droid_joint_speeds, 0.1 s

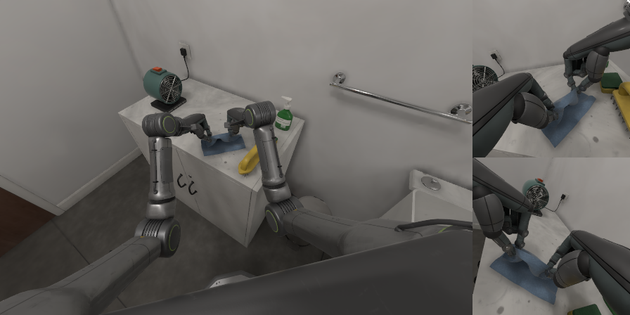R joints 31 -4 110 3 -92 6, 695 -106 87, 15 16 -98, 98 13 17, 0, tips 19 51 146, 20 63 147, 8 53 74, -12 51 67, -26 50 61. L joints 34 -9 100 18 -87 4, 689 -11 85, 2 -39 -92, -92 34 -17, 0, tips 18 -48 148, 20 -60 149, 7 -53 75, -12 -51 66, -26 -50 60. Torso joints 787. Camera 132 -15 611, 63 -13 -77, -20 -98 0

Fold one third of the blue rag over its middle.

[-0.23, -0.06, 0.06, 0.04, -0.03, -0.18, 1.00, 0.000, 0.000, 0.000, 0.000, 0.000, 0.000, 0.000, 0.000, 0.000, 0.000, 0.000, 0.000, 0.000, 0.000, 0.000, -0.15, -0.02, -0.06, 0.14, -0.12, -0.22, 1.00, 0.000, 0.000, 0.000, 0.000, 0.000, 0.000, 0.000, 0.000, 0.000, 0.000, 0.000, 0.000, 0.000, 0.000, 0.000, 0.000]
